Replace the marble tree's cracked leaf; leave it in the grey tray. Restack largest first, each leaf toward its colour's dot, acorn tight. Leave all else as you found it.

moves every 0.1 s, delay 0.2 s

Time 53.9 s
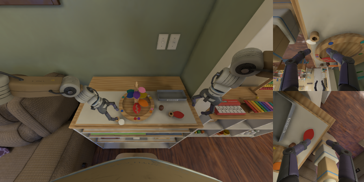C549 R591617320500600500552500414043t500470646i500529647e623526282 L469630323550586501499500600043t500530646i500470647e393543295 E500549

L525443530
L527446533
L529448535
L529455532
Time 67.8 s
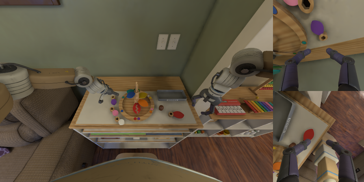C549 R591617320500600500552500414043t500470646i500529647e623526282 L458626359515586548405500531043t500530646i500470646e404542300 E500549

L532452481499506500500
L539461477499506500500
L547474473499506500500
L552484472500506500500
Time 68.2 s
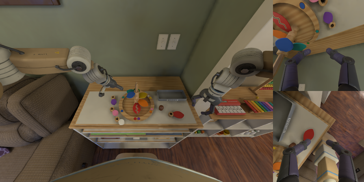C549 R591617320500600500552500414043t500470646i500529647e623526282 L472605352520586546408500540043t500530646i500470646e409529302 E500549

L551492477500506500500e542492506
L544496485500505500500
L530501497
L517504506
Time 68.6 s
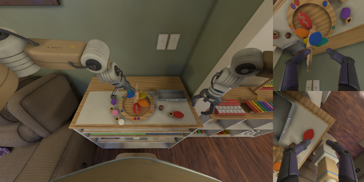C549 R591617320500600500552500414043t500470646i500529647e623526282 L493601343523587544412500547043t500530646i500470646e425526304 E500549

L507504507500501499500
L502502504
hold
hold
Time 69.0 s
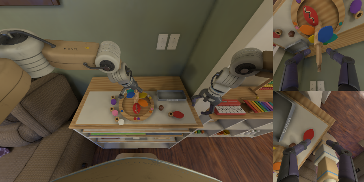C549 R591617320500600500552500414043t500470646i500529647e623526282 L498603346524587544412500548043t500530646i500470646e430527305 E500549

hold
L502505503
L503512508
L503517508
L502517505t500495500i500505500
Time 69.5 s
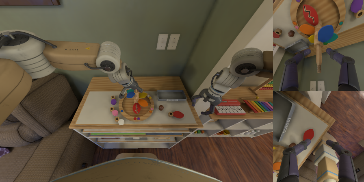C549 R591617320500600500552501414043t500470646i500529647e623526282 L499605347524587544412500548043t500530646i500470646e432530305 E500549

L500512501t500489500i500511500
L499506499t500489500i500511500
Lt500499500i500501500
L499500498t500496499i500507498
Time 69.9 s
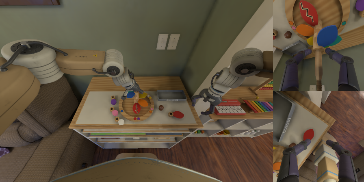C549 R591617320500600500552500414043t500470646i500529647e623526282 L500612349524587544412500548030t500523646i500476646e433534305 E500549

Lt500490496i500516494
Lt500484494i500523491
hold
Lt500484494i500523491
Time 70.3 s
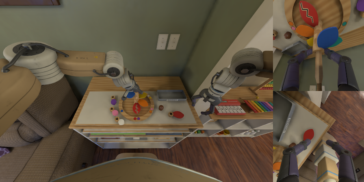C549 R591617320500600500552500414043t500470646i500529647e623526282 L500612349524586544412500548025t500521645i500479646e433534305 E500549

L498498498
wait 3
L498492498
L498483498
L499465498
L498449498
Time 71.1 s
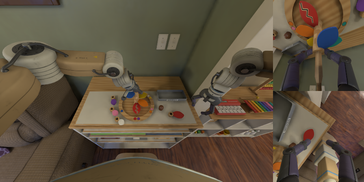C549 R591617319500600500552500414043t500470646i500529647e623526281 L500609349524586544412500548025t500521645i500479646e432532305 E500549

L497439497e500461493
L493440495500501501500
L482456488500503501500
L470477481499506500500
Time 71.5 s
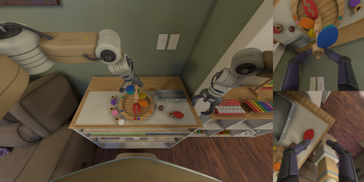C549 R591617319500600500552500414043t500470646i500529647e623526281 L498586348524586544413500549025t500521645i500479646e431517302 E500549

L457499474499509500500
L448513469500510500500
L446521466500511500500
L449524466499512500500
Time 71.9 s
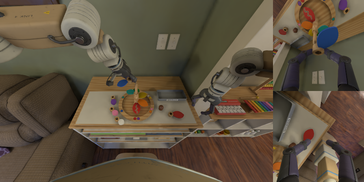C549 R591617320500600500552500414043t500470646i500529647e622526282 L485582340528587542418500557025t500521645i500479646e411516300 E500549

L456533470499512500500
L465543477499511500500e458533481
L474553483499511500500e469538484
Re498499502 L481559487500511500500e476542485
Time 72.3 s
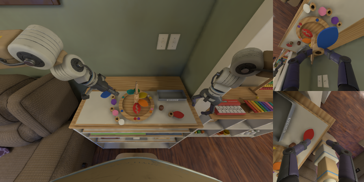C549 R591617320500600500552500414043t500470646i500529647e623526282 L466595328535586536428500569025t500521645i500479646e388528292 E500549

L483562489500511500500e481543484
L483563490500511500500e484541483
L485561491500510500500e491536486
L488557492501508500500e496532489
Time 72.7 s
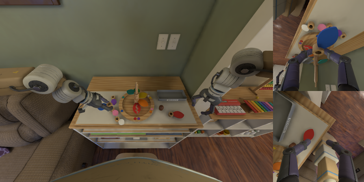C549 R591617320500600500552500414043t500470646i500529647e623526282 L458620323540587529440500580025t500521645i500479646e380545285 E500549

L492549494501505500500e501528493
L496539496501503500500e505523497
L498526498e506515500
L500513499t500488496i500517494
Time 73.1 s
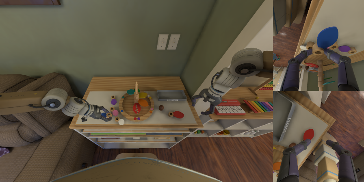C549 R591617320500600500552500414043t500470646i500529647e623526282 L454644320543587525449500586025t500521645i500479646e380557281 E500549

L501504499t500496499i500506499
L500501499t500501500i500499500
Lt500503500i500497500
L500499499t500505500i500495500
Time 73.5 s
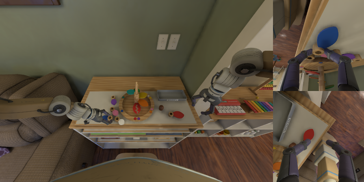C549 R591617320500600500552500414043t500470646i500529647e623526282 L454649320543587525450500586027t500521646i500478646e380559281 E500549

Lt500507500i500493500
Li500495500
hold
hold
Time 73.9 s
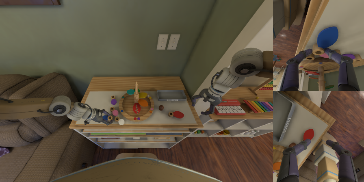C549 R591617320500600500552500414043t500470646i500529647e623526282 L454650320543587525450500586039t500528646i500472646e381559281 E500549

hold
hold
hold
L500499499
L501499500
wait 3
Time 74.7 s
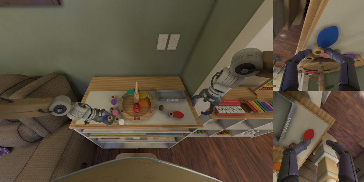C549 R591617320500600500552500414043t500470646i500529647e623526282 L454650320543587525450500586042t500530646i500471646e381559282 E500549

L498492498
L498483498500501500500
L503470503500504500500
L511459510500507500500
L521452518500511500500
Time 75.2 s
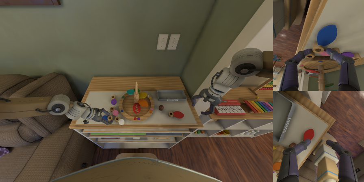C549 R591617320500600500552500414043t500470646i500529647e623526282 L454645320543587525451500587042t500530646i500471646e380556282 E500549

L530450525499515500500
L535453530499516500500
L539458532500516500500e542472531
L542463533500516500500
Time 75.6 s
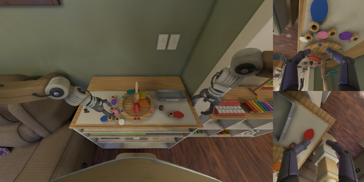C549 R591617320500600500552500414043t500470646i500529647e623526282 L464626329547587517467500594042t500530646i500471646e388545292 E500549

L544466535500515500500
L544472532500513500500
L540481526501511500500
L533491517501507500500
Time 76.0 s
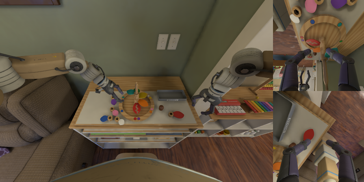C549 R591617320500600500552500414043t500470646i500529647e623526282 L482611343550587505489501599042t500530646i500471646e411535303 E500549

L524500507501503500500
L514502501
L505502500
hold
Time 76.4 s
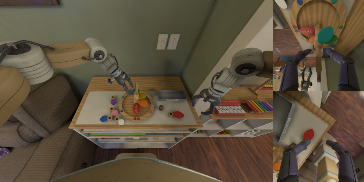C549 R591617319500600500552500414043t500470646i500529647e622526281 L495608349550587500498501600042t500530646i500471646e426534305 E500549

hold
L499499498
hold
hold
hold
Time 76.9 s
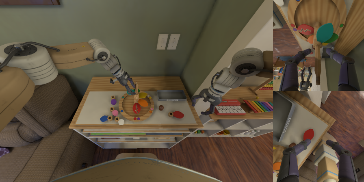C549 R591617319500600500552500414043t500470646i500529647e623526281 L496609350550587501498500600042t500530646i500471646e427534305 E500549

L498498497
hold
hold
L498499498
hold
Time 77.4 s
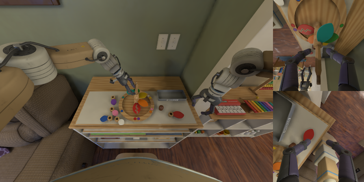C549 R591617319500600500552500414043t500470646i500529647e623526281 L496609350550587501498500600042t500530646i500471646e427534305 E500549

hold
L503505498
L508512498
L509517498500499500500
L505517498t500495500i500505500
L501512497t500489500i500511500
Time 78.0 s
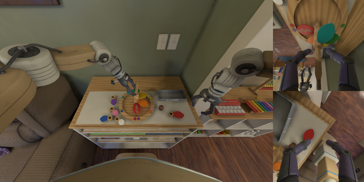C549 R591617320500600500552500414043t500470646i500529647e623526282 L498613350550587501498500600042t500530646i500471646e430537305 E500549

L499506498t500489500i500511500
L499502498t500499500i500502500
Lt500495498i500510497
Lt500489496i500519493
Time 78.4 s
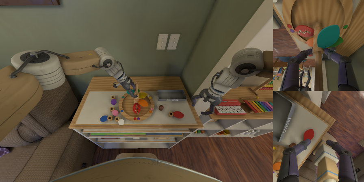C549 R591617319500600500552500414043t500470646i500529647e623526281 L499618349550587501497500600028t500522646i500477647e431540305 E500549

Lt500484494i500523491
L498497498
L498490498t500483494i500523491
L499480499t500484494
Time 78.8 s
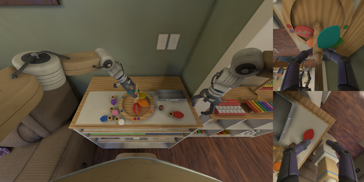C549 R591617320500600500552500414043t500470646i500529647e623526281 L499618349550587501497500600025t500521645i500479646e431540305 E500549

L499460499
L498442498
L497431498
L494431497
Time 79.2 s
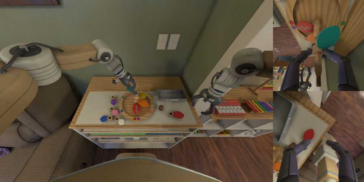C549 R591617319500600500552500414043t500470646i500529647e623526281 L499602349550587502497500600025t500521645i500479646e429531305 E500549

L482450496
L469475494
L457508493
L451534493500501500500
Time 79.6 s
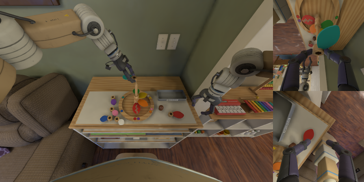C549 R591617320500600500552500414043t500470646i500529647e622526282 L492582349550587502497500600025t500521645i500479646e422519303 E500549

L451549493
L453553493499501500500e467527495
L454554492499501500500
L454552492500501500500
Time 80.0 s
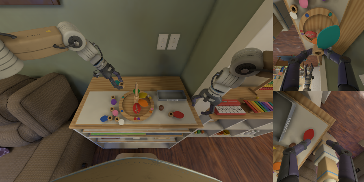C549 R591617320500600500552500414043t500470646i500529647e623526281 L473601346550587501498500600025t500521645i500479646e406529300 E500549

L453554493
L454553494
L456554493
L461552494501501500500
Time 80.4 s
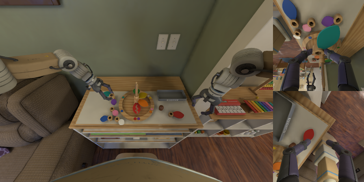C549 R591617320500600500552501414043t500470646i500529647e623526282 L453624344550586500499501600025t500521645i500479646e396541296 E500549

L474548496
L485542497
L495528498
L499515498t500488496i500518493
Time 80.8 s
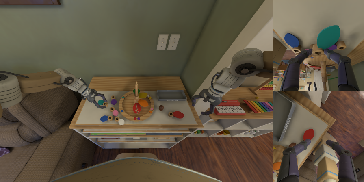C549 R591617320500600500552500414043t500470646i500529647e623526281 L441647342551586499500501600025t500521645i500479646e396553295 E500549

L500506498t500496499i500506498
Lt500501500i500499500
L500499499t500503500i500497500
Lt500505500i500496500
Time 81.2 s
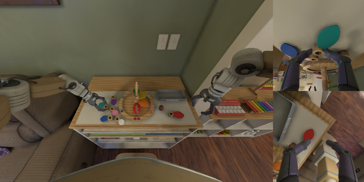C549 R591617320500600500552500414043t500470646i500529647e623526282 L441650342550586500500500600027t500522646i500478646e398556295 E500549

Lt500508500i500493500
Lt500506500
Li500496500
Li500499500
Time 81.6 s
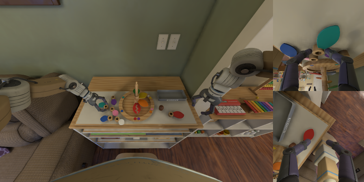C549 R591617320500600500552500414043t500470646i500529647e623526282 L441650343550586500500500600041t500529646i500472647e398556295 E500549

hold
L501498499
hold
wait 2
L499491498500499500500
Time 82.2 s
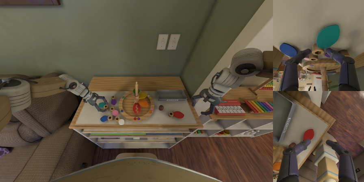C549 R591617320500600500552500414043t500470646i500529647e623526282 L441650343550586500500500600043t500530646i500470647e398556295 E500549

L500483498500498500500
L510474497500492500500
L523468496500485500500
L540464494500477500500e487488495
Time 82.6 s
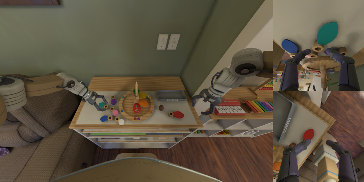C549 R591617320500600500552500414043t500470646i500529647e623526281 L443644343550587503494500600043t500530646i500470647e394552294 E500549

L552464494500471500500
L558465494500468500500
L560465494500467499500
L561465494500467499500
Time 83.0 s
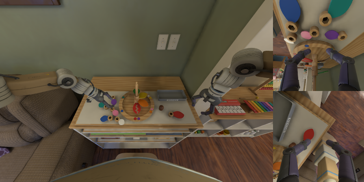C549 R591617320500600500552500414043t500470646i500529647e623526282 L463629341544587522457500590043t500530646i500470647e392549293 E500549

L559466495500468500500
L554471499500471500500e567483524
L548478503500475499500e567485516
L534489508500483500500e552492508
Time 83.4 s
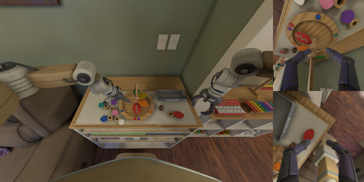C549 R591617320500600500552500414043t500470646i500529647e623526282 L487616341531587540421500562043t500530646i500470647e414544303 E500549

L520498511500491500500e532498503
L508502509
L503502505
hold
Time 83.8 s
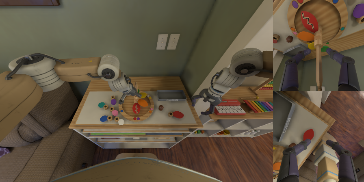C549 R591617320500600500552500414043t500470646i500529647e622526282 L497614345524587544412500548043t500530646i500470647e429542305 E500549

hold
hold
L501505504500499500500
L503512508
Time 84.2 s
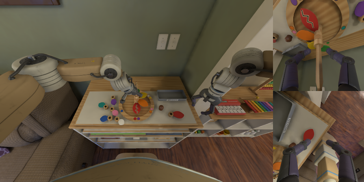C549 R591617320500600500552501414043t500470646i500529647e623526282 L498614346524587544412500548043t500530646i500470647e430542305 E500549

L503517507500499500500
L502517505t500495500i500506500
L500513502t500489500i500512500
L499506499t500489500i500512500
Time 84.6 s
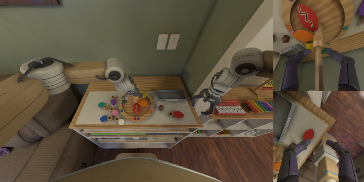C549 R591617320500600500552500414043t500470646i500529647e622526282 L499621349523587544412500547041t500529646i500471647e433546305 E500549

Lt500499500i500503499
Lt500495498i500510496
Lt500488495i500519492
Lt500484494i500523491
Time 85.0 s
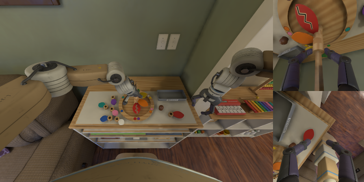C549 R591617320500600500552501414043t500470646i500529647e623526282 L500623349523587544412500547028t500523646i500478646e433547305 E500549

hold
Lt500484494
L498498499
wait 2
L498491498
L498480498
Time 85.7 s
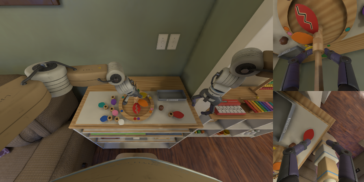C549 R591617320500600500552500414043t500470646i500529647e622526282 L499623349523587544412500547025t500521645i500479646e432547305 E500549

L498461499
L498443499
L498430499e502450499
L497425499e502436494
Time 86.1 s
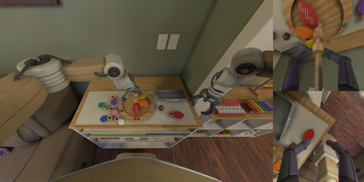C549 R591617319500600500552500414043t500470646i500529647e622526282 L499609349523587544412500547025t500521645i500479646e432539305 E500549

L490430500e497440490
L480437502500501500500e487449487
L464448506500503500500e471465488
L451462509500505500500e459475487
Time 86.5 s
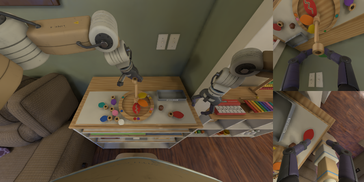C549 R591617320500600500552500414043t500470646i500529647e622526282 L495580350524586544412500547025t500521645i500479646e428515302 E500549

L446487510499506500500e456491489
L450510509499505500500e459508493
L457533507500505500500e462526499
L462550506500506500500e466538501
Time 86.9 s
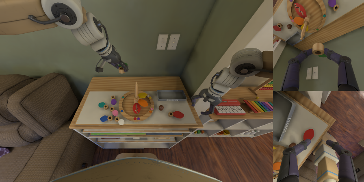C549 R591617320500600500552500414043t500470646i500529647e623526282 L475573354527587542416500554025t500521645i500479646e411510297 E500549

L464559506500506500500e471541500
L463561506500505500500
L464559505501505500500
L464559505501505500500
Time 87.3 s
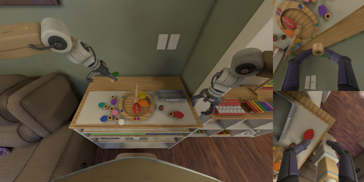C549 R591617320500600500552500414043t500470646i500529647e623526281 L460597357530587539421500561025t500521645i500479646e397526296 E500549

L465558506501505500500
L465559506500505500500
L467559505500505500500
L471557505501505500500e506531501
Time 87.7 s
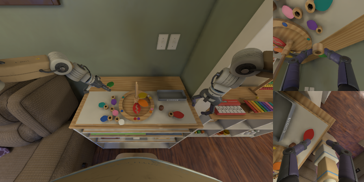C549 R591617320500600501552501414043t500470646i500529647e623526282 L445622360533587537426500567025t500521645i500479646e390541293 E500549

L481550503
L490541501501501500500
L496527499
L500515499t500489497i500518494
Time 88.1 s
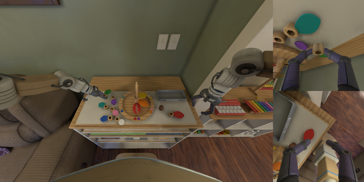C549 R591617320500600500552500414043t500470646i500529647e623526281 L436645362535587535429500570025t500521645i500479646e393553293 E500549

L501506499t500496499i500506498
L501501499t500501500i500499500
L500499499t500503499i500497500
Lt500505500i500495500
